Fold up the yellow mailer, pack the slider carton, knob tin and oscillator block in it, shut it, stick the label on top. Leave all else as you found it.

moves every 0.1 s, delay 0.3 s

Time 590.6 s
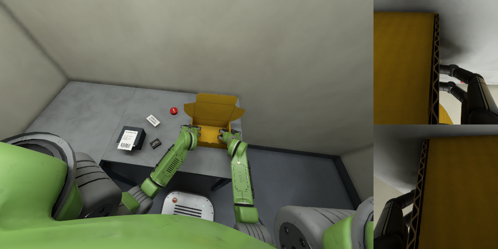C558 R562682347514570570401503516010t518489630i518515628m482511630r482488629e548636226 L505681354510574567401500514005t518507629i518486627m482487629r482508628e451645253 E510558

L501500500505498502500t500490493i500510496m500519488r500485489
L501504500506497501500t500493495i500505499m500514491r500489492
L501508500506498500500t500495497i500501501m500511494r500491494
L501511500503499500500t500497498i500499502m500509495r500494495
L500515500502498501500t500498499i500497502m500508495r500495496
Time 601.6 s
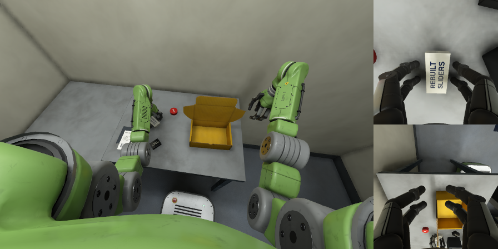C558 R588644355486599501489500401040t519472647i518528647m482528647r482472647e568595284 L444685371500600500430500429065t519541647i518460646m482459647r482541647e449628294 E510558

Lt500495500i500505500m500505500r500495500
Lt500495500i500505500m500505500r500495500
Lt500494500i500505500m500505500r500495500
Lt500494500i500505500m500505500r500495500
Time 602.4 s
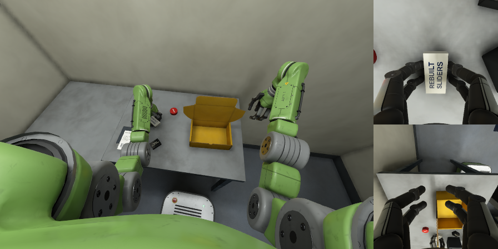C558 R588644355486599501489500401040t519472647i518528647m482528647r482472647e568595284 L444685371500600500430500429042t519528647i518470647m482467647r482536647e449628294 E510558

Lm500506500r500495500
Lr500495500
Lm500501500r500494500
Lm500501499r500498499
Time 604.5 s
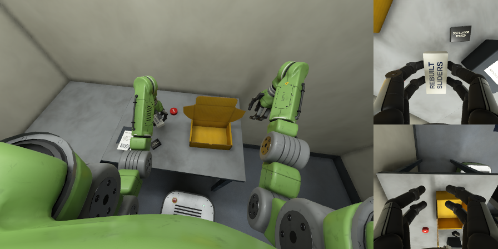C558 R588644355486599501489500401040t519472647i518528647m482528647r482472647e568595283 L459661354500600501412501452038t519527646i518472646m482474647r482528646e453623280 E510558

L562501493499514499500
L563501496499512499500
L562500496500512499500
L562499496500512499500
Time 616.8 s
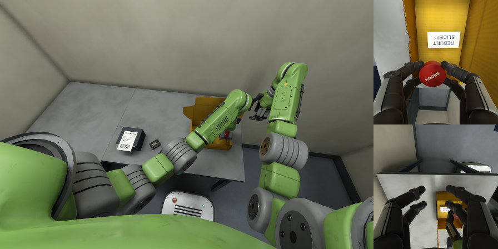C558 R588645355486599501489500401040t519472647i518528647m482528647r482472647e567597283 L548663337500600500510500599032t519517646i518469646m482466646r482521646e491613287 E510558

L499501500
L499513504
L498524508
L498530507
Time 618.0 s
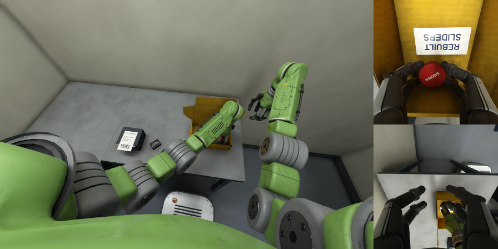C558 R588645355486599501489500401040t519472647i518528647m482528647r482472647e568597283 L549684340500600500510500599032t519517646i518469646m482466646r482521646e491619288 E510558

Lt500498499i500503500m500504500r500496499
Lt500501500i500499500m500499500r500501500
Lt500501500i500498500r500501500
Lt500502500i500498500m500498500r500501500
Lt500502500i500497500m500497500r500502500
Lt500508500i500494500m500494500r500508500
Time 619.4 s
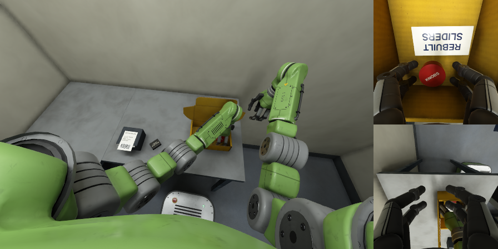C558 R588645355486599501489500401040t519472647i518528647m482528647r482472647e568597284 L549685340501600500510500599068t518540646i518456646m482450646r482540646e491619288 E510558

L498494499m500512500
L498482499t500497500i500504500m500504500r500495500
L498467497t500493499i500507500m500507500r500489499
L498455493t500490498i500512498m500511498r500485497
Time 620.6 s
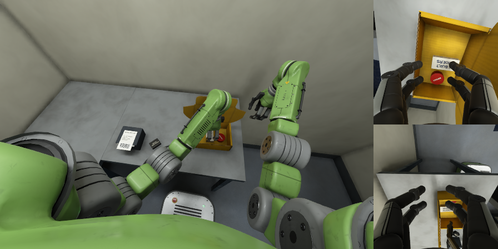C558 R588643355486599501489500401040t519472647i518528647m482528647r482472647e568595284 L526660335502600501491499600052t518534646i518466646m482466646r482534647e478619281 E510558

L433499493500485502500
L433499494500486501500
L433498495499487501500
L433498495499486501500
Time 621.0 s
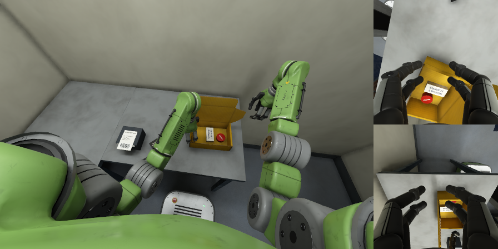C558 R588643355486599501489500401040t519472647i518528647m482528647r482472647e568595284 L501660333502600500471500596053t518534646i518465646m482466646r482534647e462622270 E510558

L434499495499486501500
L434499494500487502500
L500500499500500500500
hold
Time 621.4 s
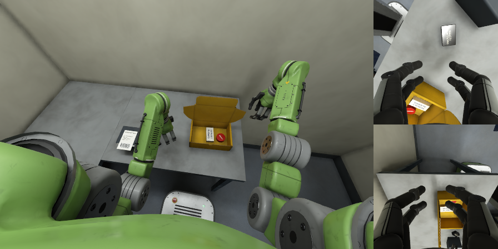C558 R588643355486599501489500401040t519472647i518528647m482528647r482472647e569595284 L469659331502600500449501586053t518534646i518465646m482466646r482534647e453622261 E510558

hold
hold
hold
L497501498t500501500m500499500r500501500
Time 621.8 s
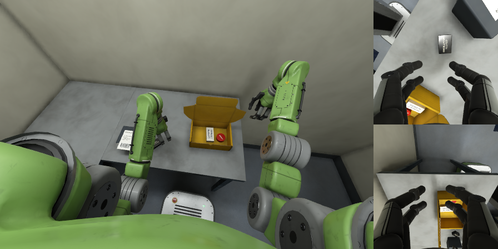C558 R588643355486599501489500401040t519472647i518528647m482528647r482472647e569595284 L466659331502600500447501585053t518534646i518465646m482466646r482534647e452622259 E510558

L491509498500499500500t500506500i500495500m500494500r500506500e499502497
L485518499500498501500e498505494
L482523499500498501500
L482523498500498501500
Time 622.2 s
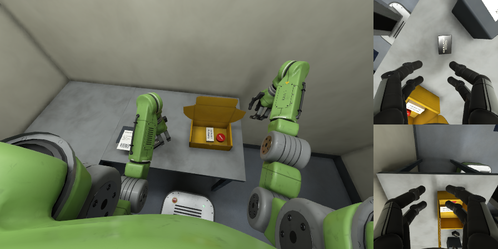C558 R588643355486599501489500401040t519472647i518528647m482528647r482472647e568595284 L465659331502600500447501585053t518534646i518465646m482466646r482534647e452622259 E510558

L483522498501498501500
L484523498501498500500
L486522498
L490521498500499501500
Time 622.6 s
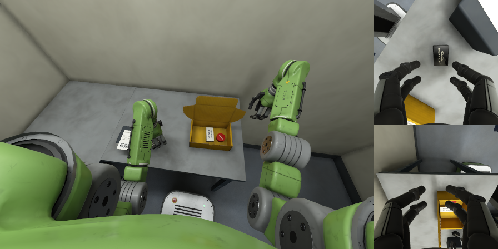C558 R588643355486599501489500401040t519472647i518528647m482528647r482472647e568594284 L457669331501600500444501583063t518540646i518461646m482460646r482540647e451625256 E510558

L494520498
L498518499
L500510499
hold
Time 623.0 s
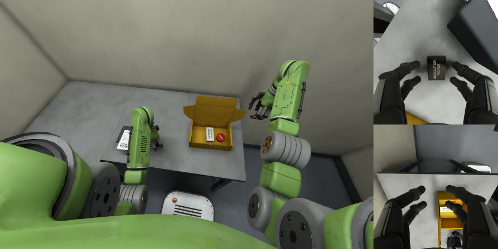C558 R588643355486599501489500401040t519472647i518528647m482528647r482472647e569594284 L452680330500600500443500582063t518540646i518461646m482460646r482540647e451629254 E510558

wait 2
L499500499
Lt500495500i500505500m500505500r500495500
hold
Lt500495500r500495500
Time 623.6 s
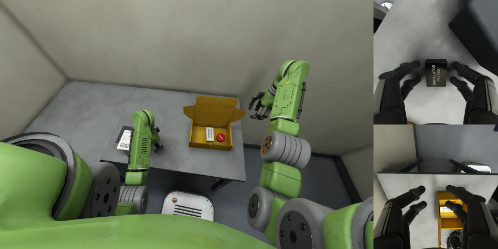C558 R588643355486599501489500401040t519472647i518528647m482528647r482472647e569594284 L452683330500600500443500582063t518540646i518461646m482460646r482540647e451631254 E510558

Lt500495500i500505500m500505500r500495500
Lt500495500i500504500m500505500r500495500
Lt500495500i500504500m500505500r500495500
Lt500495500i500504500m500505500r500495500
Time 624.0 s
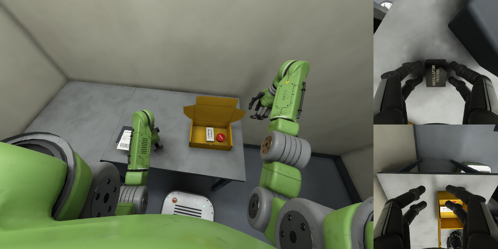C558 R588643355486599501489500401040t519472647i518528647m482528647r482472647e569594284 L452683330500600500443500582054t518535646i518465646m482464646r482536647e451631254 E510558

Lt500495500i500504500m500505500r500495500
Lt500495500i500504500m500505500r500495500
Lt500495500i500504500m500505500r500495500
Lt500501500i500499500m500505500r500495500
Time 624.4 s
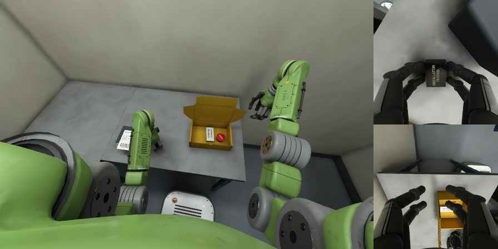C558 R588643355486599501489500401040t519472647i518528647m482528647r482472647e569594284 L452683330500600500443500582043t518529646i518470646m482470646r482531647e451631254 E510558

Lt500498499i500503499m500503499r500496499
Lt500494498i500509498m500508497r500491497
L500500499t500490497i500514497m500513496r500486496
L501494500i500514497
L503485500500501500500t500491498m500513497
L511477502500503500500
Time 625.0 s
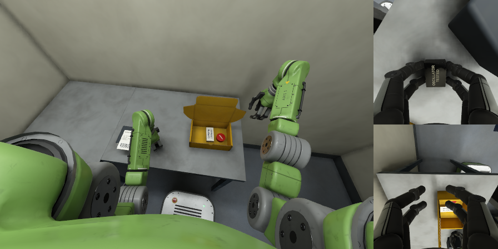C558 R588643355486599501489500401040t519472647i518528647m482528647r482472647e569594284 L452683330500600500443500582038t518526646i518472646m482473646r482527646e451631254 E510558

L521473506500506500500
L529472508500508500500
L535473509500510499500
L538474508500512499500
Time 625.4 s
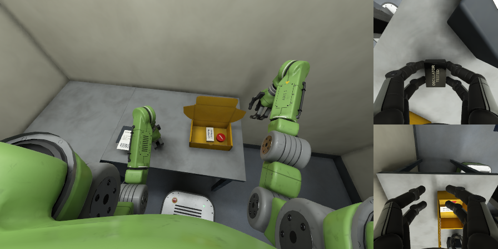C558 R588643355486599501489500401040t519472647i518528647m482528647r482472647e569594284 L454678331500600500444500583037t518526646i518472646m482474646r482527646e451629255 E510558

L540475507500513500500
L545480505500514500500
L552486501500516499500
L556493501500518499500
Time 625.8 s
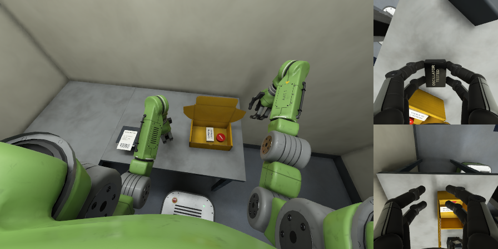C558 R588643355486599501489500401040t519472647i518528647m482528647r482472647e568594284 L469666335500600500458500591037t518526646i518472646m482474646r482527646e453624262 E510558

L558499505500519499500
L559501509500521499500
L559502511500521499500
L545501508500516499500
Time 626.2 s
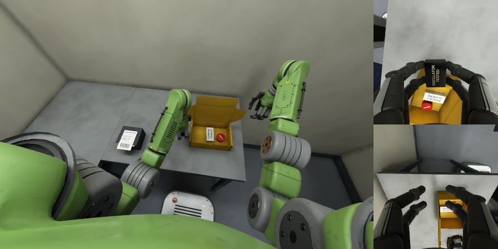C558 R588643355486599501489500401040t519472647i518528647m482528647r482472647e568594284 L494660337499600500484500599037t518526646i518472646m482474646r482527646e460620270 E510558

L521500503501508498500
L503499500
hold
hold
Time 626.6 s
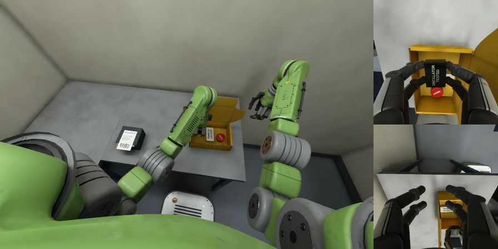C558 R588643355486599501489500401040t519472647i518528647m482528647r482472647e568594283 L515661340499600499509501600037t518526646i518472646m482474646r482527646e471617280 E510558

L499500500
L500502501
L499513503
L498524505
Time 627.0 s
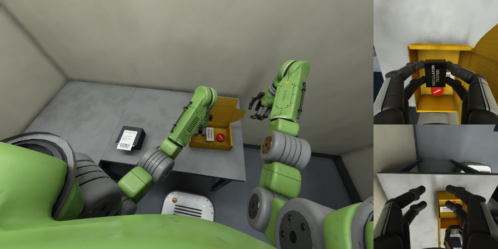C558 R588643355486599502489500401040t519472647i518528647m482528647r482472647e569594284 L517661340500600500511500599037t518526646i518472646m482474646r482527646e472618280 E510558

L498529503
L499529501
L499528500
L499525499
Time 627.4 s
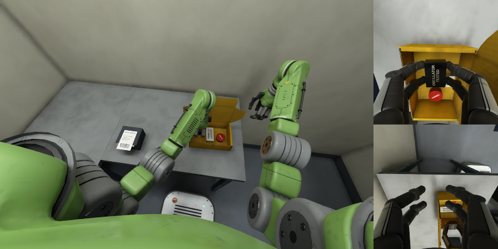C558 R588643355486599501489500401040t519472647i518528647m482528647r482472647e568594284 L516667342500600500511500599037t518526646i518472646m482474646r482527646e472620281 E510558

L499518499
L499512499
L499506499
hold
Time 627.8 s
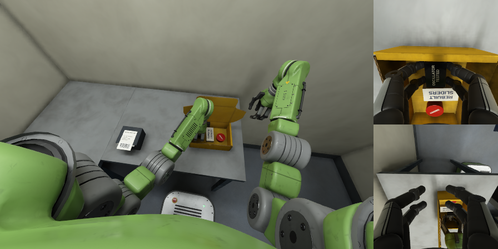C558 R588643355486599501489500401040t519472647i518528647m482528647r482472647e568594284 L516680342500600500511500599037t518526646i518472646m482474646r482527646e471626280 E510558

hold
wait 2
L499499499
L499498498
hold
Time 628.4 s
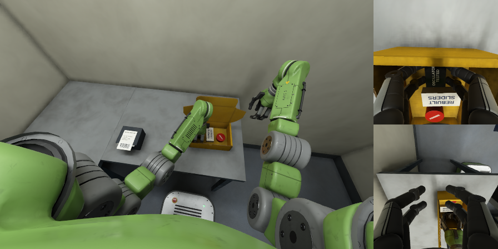C558 R588643355486599501489500401040t519472647i518528647m482528647r482472647e568594284 L516683342500600500511500599037t518526646i518472646m482474646r482527646e471627280 E510558

L499499499
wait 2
Lt500495499i500507499m500506499r500493499
Lt500499500i500501500m500501500r500499500
Lt500501500i500499500m500499500r500501500
Lt500502500i500498500m500498500r500502500
Lt500502500i500498500m500498500r500502500
Lt500503500i500498500m500498500r500503500
Lt500505500i500497500m500496500r500503500
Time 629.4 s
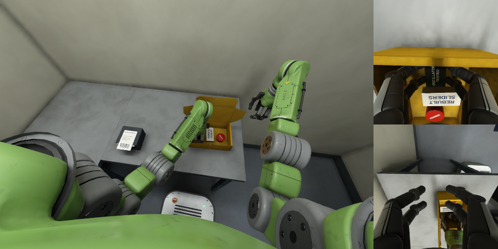C558 R588643355486599501489500401040t519472647i518528647m482528647r482472647e568594284 L516682342500600500511500599040t518527647i518471647m482472647r482528647e471627279 E510558

Li500498500r500503500
hold
hold
L499494499
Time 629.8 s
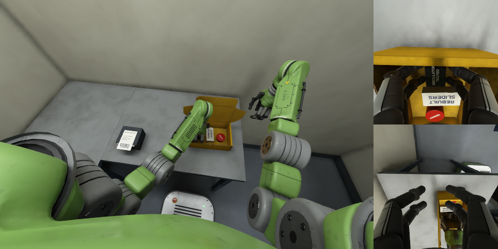C558 R588643355486599501489500401040t519472647i518528647m482528647r482472647e568594284 L516682342500600500511500599044t518529647i518469647m482471647r482530647e471627280 E510558

L499484499
L499472498
L499464494
L494459492
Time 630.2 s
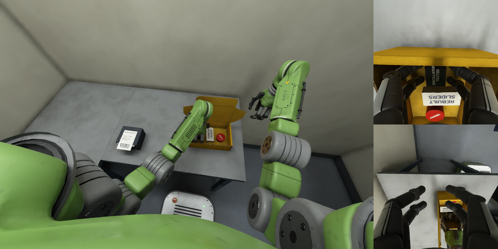C558 R588643355486599501489500401040t519472647i518528647m482528647r482472647e568594284 L516681342500600500511500599049t518533647i518468647m482468647r482533647e471627279 E510558

L485458492
L472462494
L457472497499500501500
L447479502
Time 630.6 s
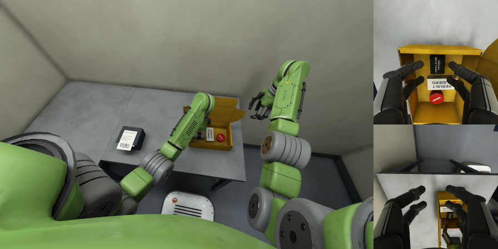C558 R588643355486599501489500401040t519472647i518528647m482528647r482472647e568594283 L515667340501600501511499599049t518533647i518468647m482468647r482533647e470622279 E510558

L445481506499500500500
L452481518499500498500
L464481534499500495500
L477482546499500493500e497482539
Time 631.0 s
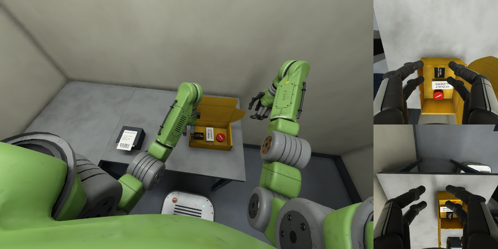C558 R588643355486599501489500401040t519472647i518528647m482528647r482472647e568594284 L499654340501600501511499599049t518533647i518468647m482468647r482533647e463615275 E510558

Re500500501 L486484552499500492500e498477545
L492487542500500494500e498482538
L496493519e499493518
L499497502e500500504
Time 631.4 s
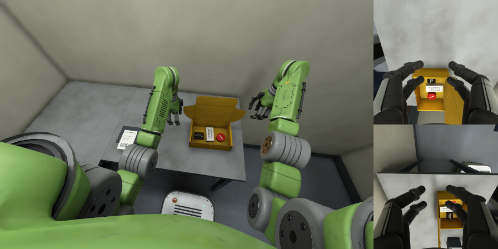C558 R588643356486599502489500401040t519472647i518528647m482528647r482472647e569595284 L484646354508600499511501599049t518533647i518468647m482468647r482533647e460608284 E510558

hold
hold
hold
L500501501
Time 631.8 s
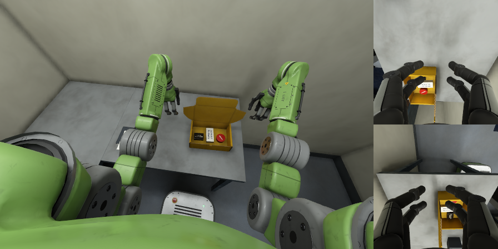C558 R588644355486599501489500401040t519472647i518528647m482528647r482472647e568595283 L482643364514599498511501599049t518533647i518468647m482468647r482533647e459604292 E510558

L500501501
L500501500
hold
hold
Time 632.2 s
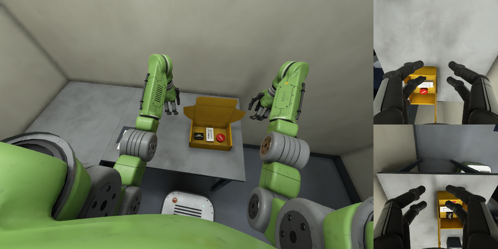C558 R588644355486599502489500401040t519472647i518528647m482528647r482472647e568596284 L482643365514599498511500599049t518533647i518468647m482468647r482533647e459604293 E510558

hold
hold
R498499499 L498499500 B500498500
R495499500 L495499500 B500496500
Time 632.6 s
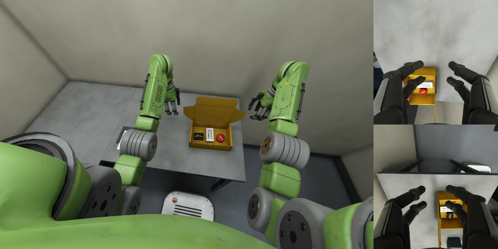C558 R588644355486599501489500401040t519472647i518528647m482528647r482472647e568595283 L482644365514599498511500599049t518533647i518468647m482468647r482533647e459604293 E510558

R492500500 L492499499 B501493500
R490500499 L491499499 B501490500
R489499500 L490499500 B501488500
R489499500 L488499500 B501487500
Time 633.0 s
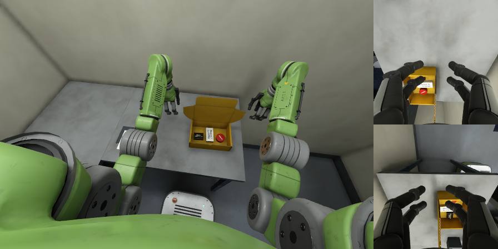C558 R588644355486599501489500401040t519472647i518528647m482528647r482472647e569596283 L482643365514599498511500599049t518533647i518468647m482468647r482533647e460604293 E510558

R488499500 L487499500 B501486500
R486499500 L487500500 B501486500
R486499500 L487500500 B501487501
R488499500 L488499500 B501488501
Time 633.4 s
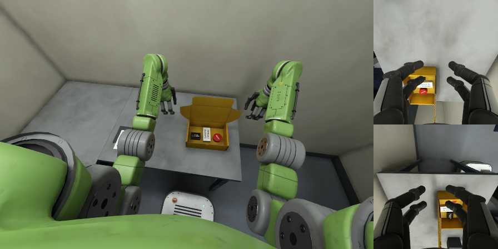C558 R583644356486599501489500401040t519472647i518528647m482528647r482472647e566596283 L476643366514599498511500599049t518533647i518468647m482468647r482533647e457604293 E510558

R490500500 L489499500 B500490500
R492500499 L492499500 B500493500
R494499499 L495500499 B500495500
hold
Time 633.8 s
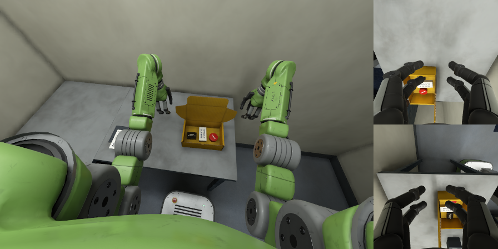C558 R577644357486599502489500401040t519472647i518528647m482528647r482472647e563597283 L471643366514599498511500599049t518533647i518468647m482468647r482533647e455603293 E510558

hold
R497499499t500501500i500499500r500501500 L501500499t500499500r500499500
R485499498i500498500m500499500r500502500 L512499498t500495500i500505500m500505500r500495500
R472499498t500509498i500487497m500487497r500513497 L526499496
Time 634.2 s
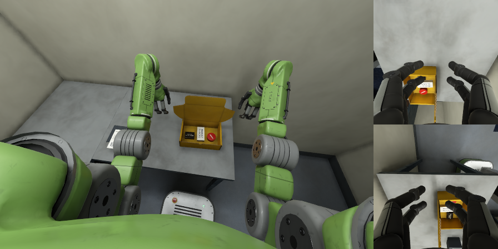C558 R575644357486599502489500401040t519472647i518528647m482528647r482472647e562597283 L469644366513599498511500599049t518533647i518468647m482468647r482533647e454603293 E510558

R467498497t500502500i500497500m500498500r500502500 L532499495t500495500i500505500m500505500r500495500
R468499497t500507499i500490498m500491498r500509498 L531499496t500495500i500505500m500505500r500495500
R474499498t500498501i500503501m500503501r500497501 L524499497500500499500t500498499i500503499m500503499r500496499
R482499500m500502501 L516500497t500494499i500509498m500509498r500491498
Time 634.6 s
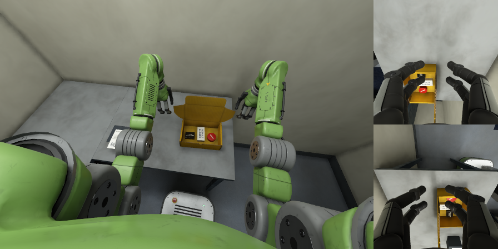C558 R569644357486599501489500401035t519474646i518525647m482526646r482475646e560598282 L475644366513599498511500599043t518529647i518471647m482470647r482530647e457604293 E510558

R490499500 L508499498t500499500i500501500m500501500r500499500
Lt500496499i500505499m500505499r500495499
Lt500501501i500498501m500498501r500502501
hold
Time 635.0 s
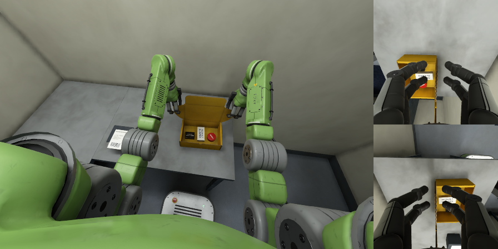C558 R557644357486599501489500401028t519477646i518521646m482522646r482478646e555600281 L485644365514599498511500599033t518525646i518476646m482476646r482524646e460605294 E510558

hold
hold
R501499498
L499499498
R501499498
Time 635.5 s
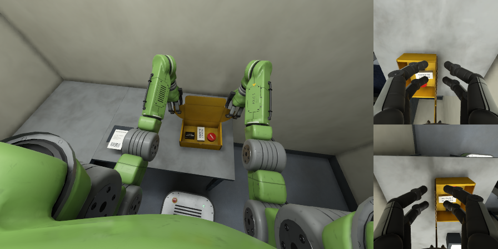C558 R556643357486599501489500401031t519476647i518523647m482524647r482477646e555600281 L486644365514599498511500599031t518524647i518477646m482477646r482523646e461605294 E510558

hold
L500498499
hold
Rt500504500i500496500m500496500r500503500 Lt500495500i500503500m500503500r500496500
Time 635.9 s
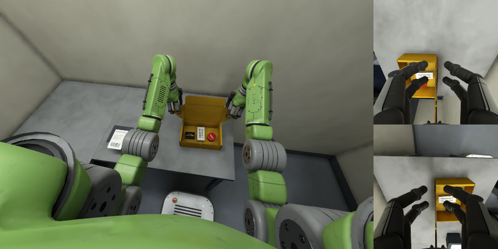C558 R557643356486599501489500401032t519476647i518523647m482524647r482477646e555600281 L486644364514599498511500599031t518524647i518477646m482476646r482523646e461605293 E510558

Rt500505500i500495500m500495500r500504500 Lt500494500i500504500m500504500r500495500
Rt500505500r500504500 Lt500494500i500504500m500504500
Rt500505500i500495500m500495500r500504500 Lt500494500i500504500m500504500r500495500
Rt500505500i500495500m500495500r500504500 Lt500494500i500504500m500504500r500495500
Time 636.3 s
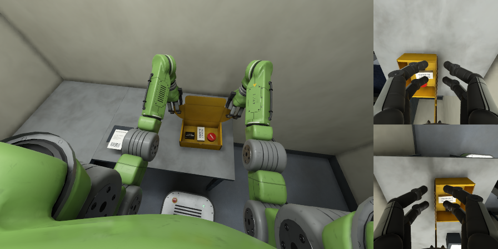C558 R557643356486599501489500401028t519478647i518522647m482522647r482478646e555600281 L486643364514599498511500599028t518522647i518478646m482477646r482522646e461605293 E510558

Rt500505500i500495500m500495500r500504500 Lt500494500i500504500m500504500r500495500
Rt500505500i500495500m500495500r500504500 Lt500494500i500504500m500504500r500495500
Rt500505500i500495500m500495500r500504500 Lt500494500i500504500m500504500r500495500
Rt500505500i500495500m500495500r500504500 Lt500494500i500504500m500504500r500495500
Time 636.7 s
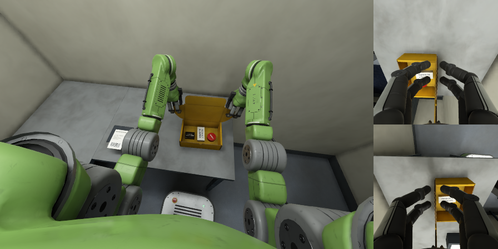C558 R557643356486599501489500401016t519484647i518516647m482516647r482482646e555600281 L486643364514599498511500599016t518514647i518482646m482482646r482516647e461605293 E510558

Rt500505500i500495500m500495500r500504500 Lt500499499i500504500m500504500r500495500
Rt500505500i500495500m500495500r500504500 Li500504500m500504500r500495500
Rt500505500i500495500m500495500r500505500 Li500504500m500504500r500495500
R500499497500503500500t500500499i500499500m500499500r500505500 L500500497500497500500i500504500m500504500r500495500
